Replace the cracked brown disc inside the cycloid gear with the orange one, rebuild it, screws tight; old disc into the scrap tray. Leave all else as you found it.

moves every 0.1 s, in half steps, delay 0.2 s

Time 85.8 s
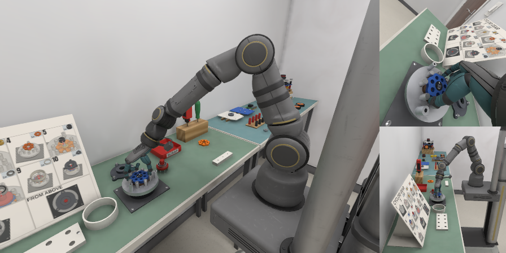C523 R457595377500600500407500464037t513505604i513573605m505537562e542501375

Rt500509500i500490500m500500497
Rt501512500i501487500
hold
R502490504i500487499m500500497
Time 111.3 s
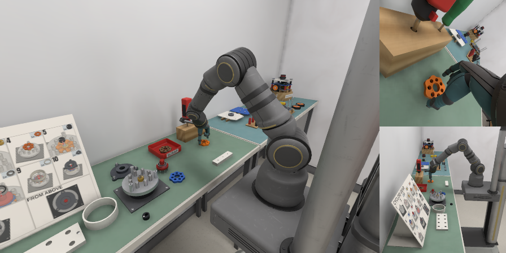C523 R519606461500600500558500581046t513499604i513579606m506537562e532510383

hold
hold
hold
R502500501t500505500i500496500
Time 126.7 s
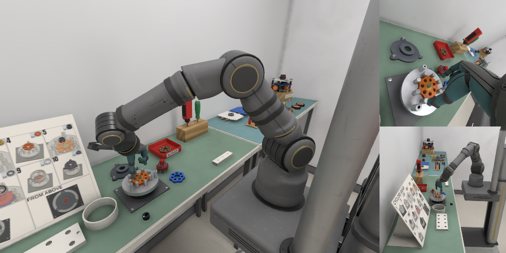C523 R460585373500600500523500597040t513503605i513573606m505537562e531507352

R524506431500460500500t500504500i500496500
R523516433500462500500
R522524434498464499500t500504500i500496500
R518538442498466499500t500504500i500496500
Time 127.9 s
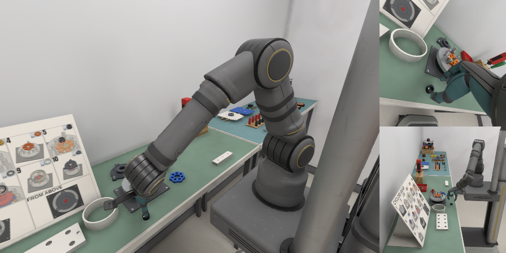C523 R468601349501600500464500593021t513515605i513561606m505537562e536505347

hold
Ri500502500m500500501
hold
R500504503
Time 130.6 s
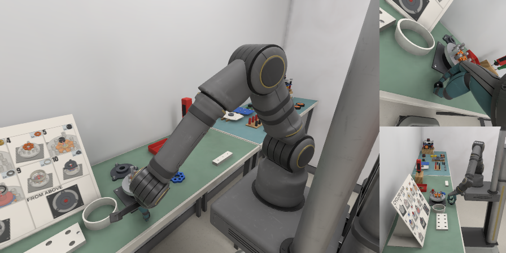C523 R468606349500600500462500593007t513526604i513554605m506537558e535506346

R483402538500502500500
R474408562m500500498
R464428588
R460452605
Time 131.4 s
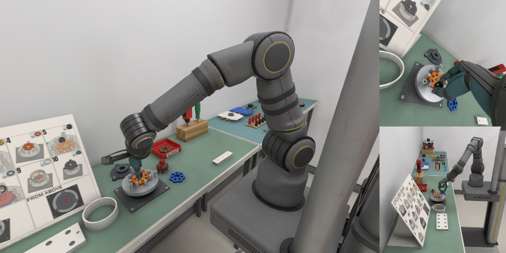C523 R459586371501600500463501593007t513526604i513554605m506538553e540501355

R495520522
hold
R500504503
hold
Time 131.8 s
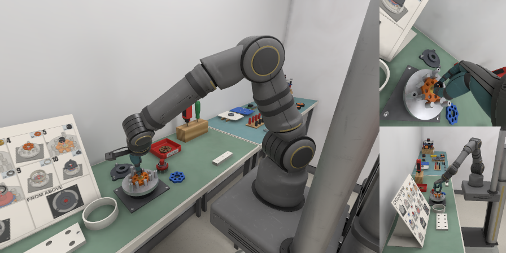C523 R457589377501600500463500593007t513526604i513554605m506538553e537503356

hold
hold
R501500498500500503500
R501502496500498503500
R500506497
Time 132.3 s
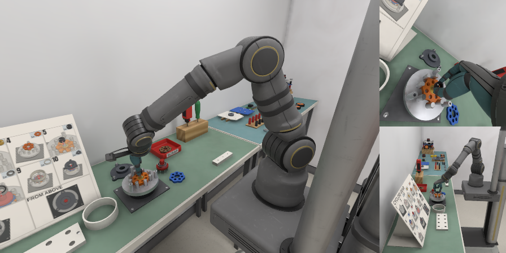C523 R457590377500600500463500593007t513526604i513554605m506538553e537503356

R500512500
R502516501
R502516501
R502512501
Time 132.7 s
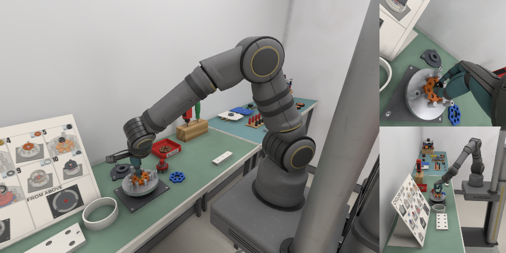C523 R457591376499600500462500593007t513526604i513554605m506538553e537503356

hold
hold
hold
hold
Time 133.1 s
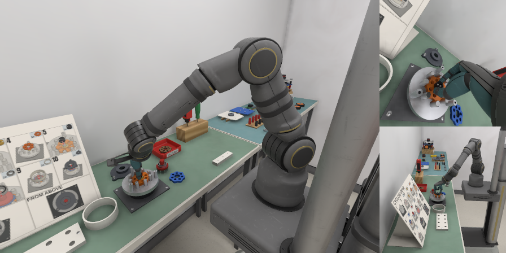C523 R457593376499600500462500593007t513526604i513554605m506538553e536503355

R500504503
R500510503
R500510503
R502506501t500508498i501492498
R502502501t500503499i500497499
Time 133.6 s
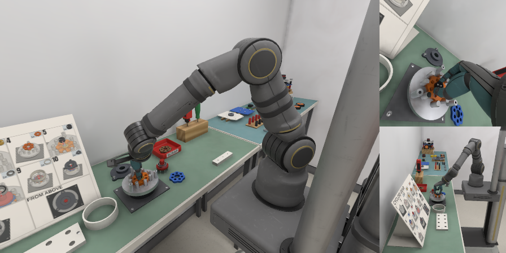C523 R457594376499600500462500593007t513526604i513554605m506538553e535504355

Rt500499500i500501500
Rt500499500i500501500
Rt500498500i500502500
Rt500497500i500502500
Rt500494500i500504500m500500501
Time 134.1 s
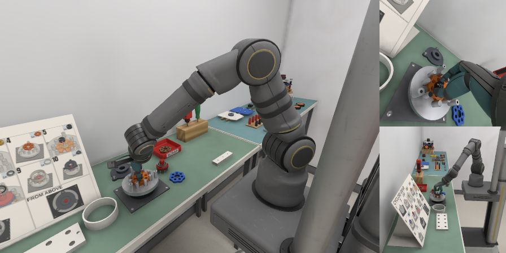C523 R457595376499600500462500593011t513524604i512557605m506538553e535504355

Rt500493500m500499505
Rt500493500m500500505
Rm500500505
R500496503m500500505
R500480503t500499500
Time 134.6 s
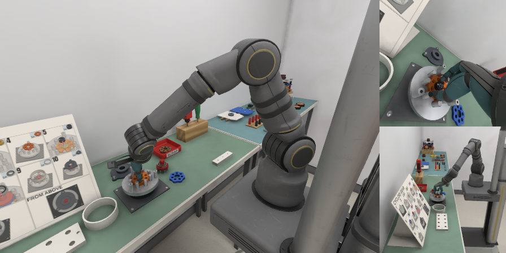C523 R457595376499600500462500593019t513517604i512560605m506537557e535504355

R500464503500498500500t500501500i500501500
R503458505500486500500
R509464511500472500500t500501500i500502500
R514474517500460500500t500499500
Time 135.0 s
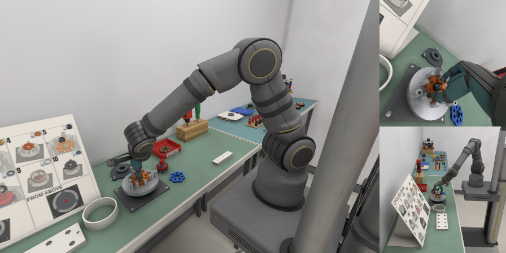C523 R457591376499600500462499592020t513516604i512561605m506537562e538503356

R516480521500456500500i500502500
R518484526500454500500
R519488527500454500500t500498500i500502500
R519490530498452499500
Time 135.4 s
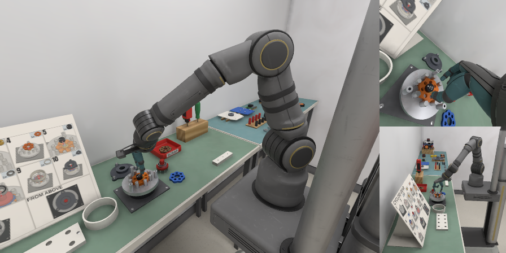C523 R459587378499600500445499584021t513516604i512563605m506537562e543500358

R519492530498452499500t500497500i500502500
R519492530498452499500t500498500
R522492529500454500500t500497500i500502500
R525494529500454500500t500498500
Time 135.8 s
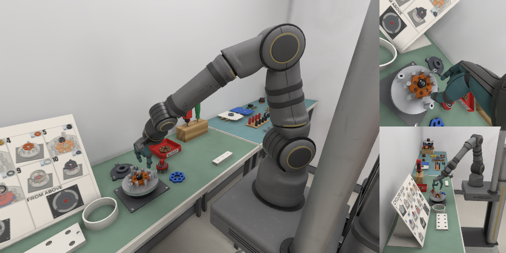C523 R462585383500600500422500563025t513514604i512565605m506537562e552497362

R528496529500454500500t500498500i500503500
R531500529500452500500t500498500
R535502527500452500500t500498500i500502500
R537506524500452500500t500498500i500502500
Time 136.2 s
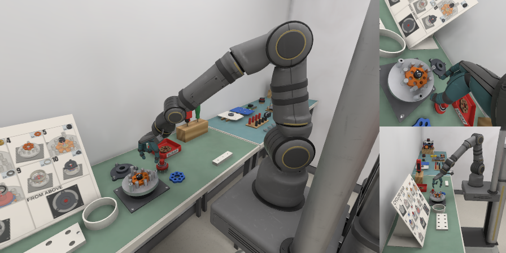C523 R466584387500600499409500542028t512512604i512567605m506537562e556496364

R541510519500452500500t500498500i500502500
R542514515502452501500t500497500i500503500
R546520511502452501500i500502500
R550528506499452502500t500496500i500504500
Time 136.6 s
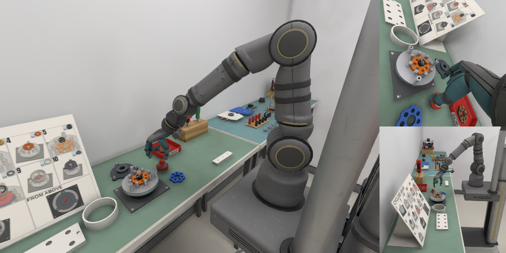C523 R473586392501600500401501513032t512509604i512570605m506537562e559495366

R553538503499452502500t500498500i500502500
R551548502499454502500t500495500i500505500
R547558501500458500500t500498500i500502500
R536564501500464500500t500495500i500504500
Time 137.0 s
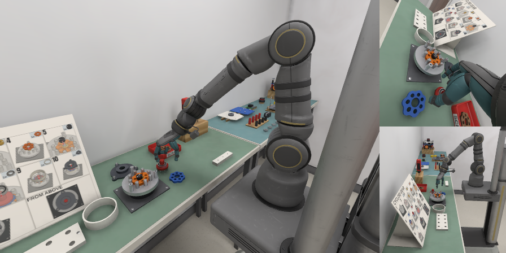C523 R482591393500600500401500485037t512506604i512573605m506537562e559496367

R523560501500470500500
R512542502
hold
R502506501
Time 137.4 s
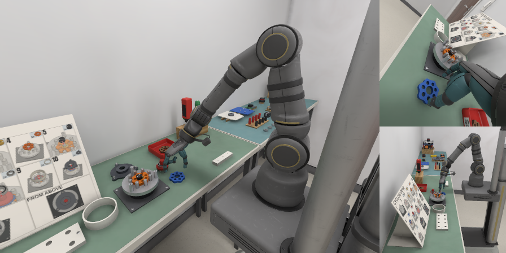C523 R487601392500600500406500465044t512501604i512578605m506537562e553497372

hold
hold
R499508502
R499518502501502498500
R500526503
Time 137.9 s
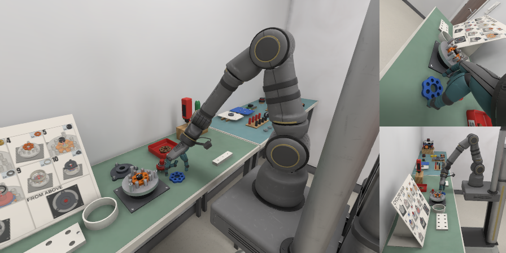C523 R488603392500600500407500464045t512500604i512578605m506537562e552498373

R500526503
R502520501
R500512500
hold
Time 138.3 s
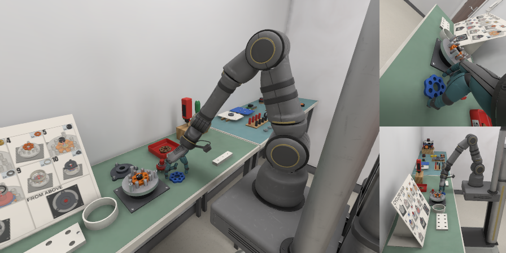C523 R488607393501600500407501464045t512500604i512578605m506537562e549499375

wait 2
Rt500503500i500497500
Rt500505500i500494500
Rt500505500
R500500503t500505500i500494500
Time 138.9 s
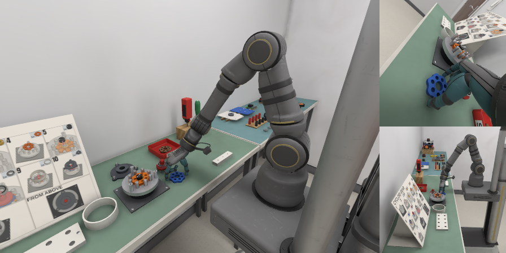C523 R488608392500600500407501464043t512501604i512576605m506537562e549499375

Ri500494500
Rt501502500i501497500
Rt501506500i501493500m500500499
Rt501510500i501489500m500500497
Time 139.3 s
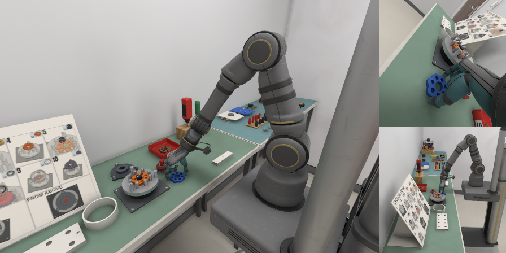C523 R488608393500600500407500464037t513505604i513572605m506537562e549499375

R500496500t500510500i501488500
R500482500t500511500i501487499m500500497
R500462500t500512500m500500497
R491430498
R480404493m500500497
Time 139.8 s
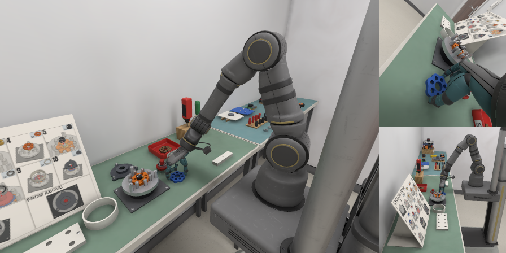C523 R488607392500600500407500464036t512505604i513570605m506537558e550498374

R455398482
R431408470
R406432456t501512499m500500498
R389458448500502500500
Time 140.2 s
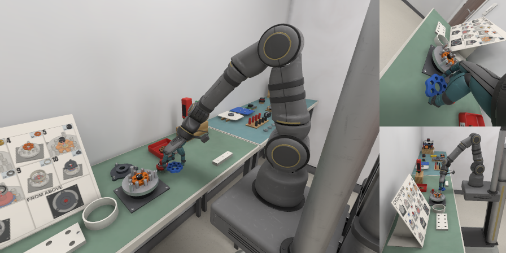C523 R483592391500600501407500464036t512505605i513570605m506537555e557496368

R389486442499504502500
R397508441499504502500
R424524454
R451530471
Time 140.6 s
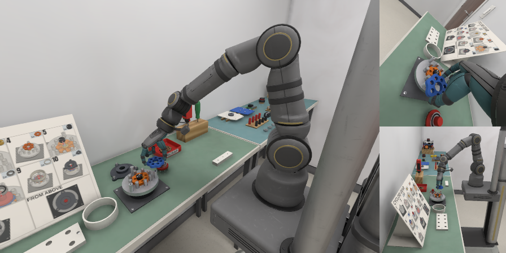C523 R465585382501600500406501465036t512505604i513570605m506537553e549498369

R476522488
R493512496
hold
hold
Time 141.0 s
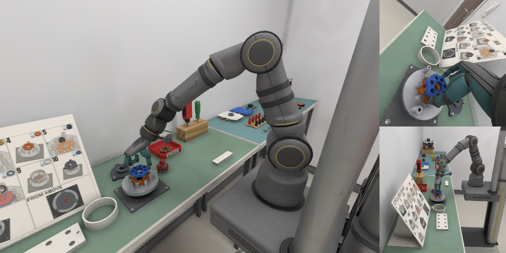C523 R457589377501600500406501466036t512505604i513570605m506537553e543500370

hold
R500500500500506500500
R499502502499508502500
R499506502499508502500
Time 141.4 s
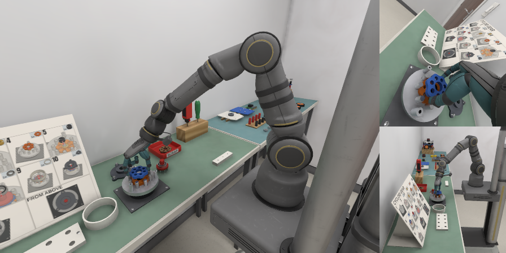C523 R457590377500600500406500466036t512505604i513570605m506537553e543500370

R500512503t502512500i500489499m500501499
R502516501
R502516501
R502512501
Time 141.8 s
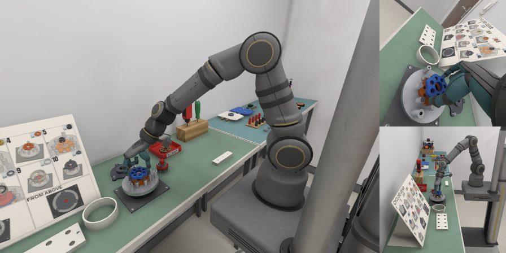C523 R456591377500600500405500470036t513505604i513570605m506538553e543500370

hold
hold
hold
R502504501
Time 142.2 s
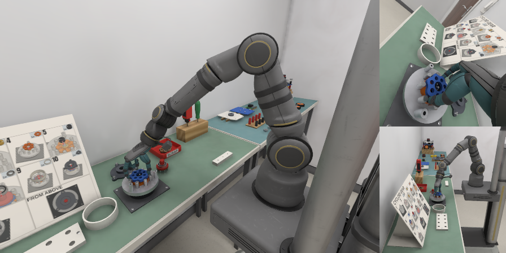C523 R457593377500600500405500470036t513505604i512570605m506538552e542501371

R502508501
R502510501
Rt500509500i501492500
Rt500503500i500497500
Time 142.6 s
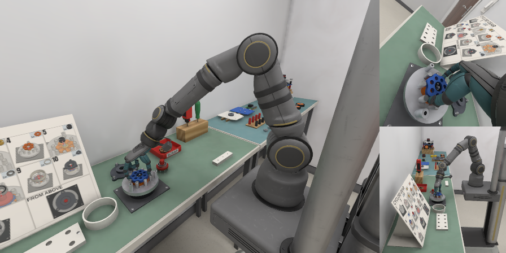C523 R457594377500600500405500470036t513505604i512570605m506538552e542501371

Rt500499500i500501500
R499500502t500499500i500501500
Rt500498500i500502500
Rt501497500i500502500
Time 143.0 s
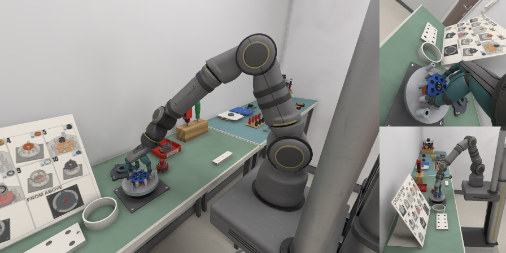C523 R457595377500600500405500470038t513504604i512572605m506538552e542501371

Rt501494500i500507500m500500502
R502500501t500494500i500506500m500499505
hold
Rt500499500m500500505
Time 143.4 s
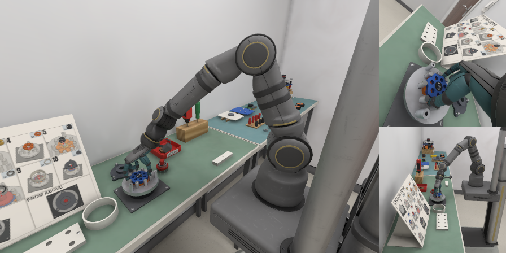C523 R456595377500600500405500470045t513500604i512577605m506538553e541501371

R502496501t500501500m500500505
R502480501t500502500i501500500
R502464504t500503500i501497500m499499503
R508456515500502500500
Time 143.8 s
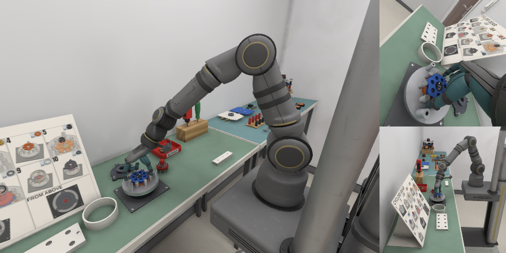C523 R457595377500600500405500470048t513498604i512579605m506537560e542501371

R515462529498506499500t500507501i500493501m500500499
R522470539498508499500t500504500i500497500m500500501
R527478549500508500500t500502500i500497500m500500501
R528484553500508500500t500505500i500494500m500500499
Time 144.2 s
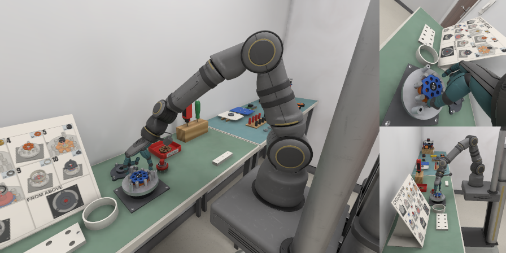C523 R458588379500600499404500472040t513502605i513574606m505537561e546499370

R530490554500508500500t500502500i500497500m500501500
R530498557501510498500t500503500i500497500m500500501
R530504554501510498500t500503500i500496500m500500501
R530512554500510500500
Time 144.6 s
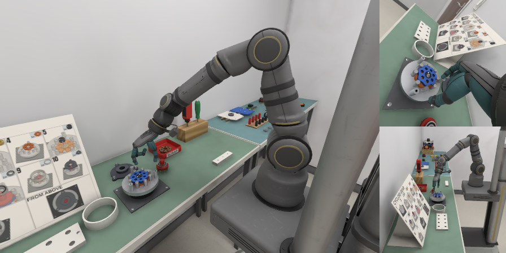C523 R463586388500600499403500476034t513506605i513569606m505537562e549498370

R530516552500508500500t500505500i500495500
R530522552500508500500t500503500
R528524550500508500500t500504500i500495500
R526528546500510500500t500504500
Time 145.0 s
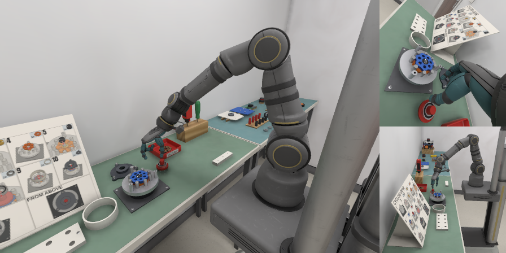C523 R468588397500600500402500482028t513510605i513564606m505537563e550498372

R523528541500508500500t500504500
R516520527500506500500t500505500
Rt500502499i500498499
Rt500506499i500494499m500500499
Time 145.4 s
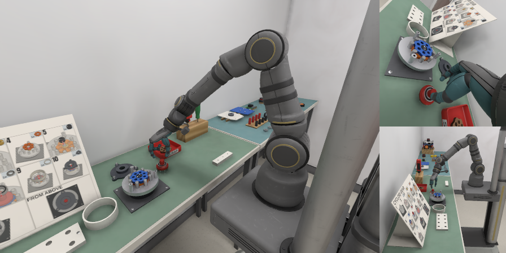C523 R472592404500600500401500487022t513514605i513561606m505537563e549499375

Rt500502500i500501500m500500499
Rm500500501
Rm500500501
R500504500
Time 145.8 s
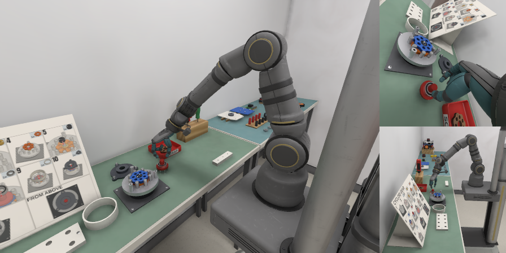C523 R473593405500600500401500488016t513519604i513559605m505537562e549499375

R499516502
R499526502
R499532502
R500528500
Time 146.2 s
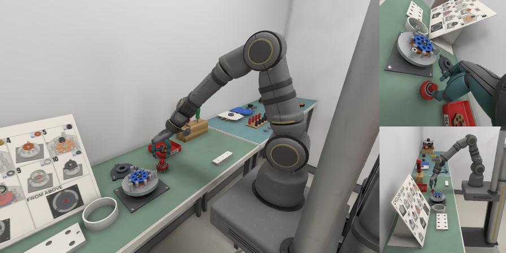C523 R473594405500600500401500487018t513518605i513561605m505537563e548500376

R502520501
R500510503
hold
hold
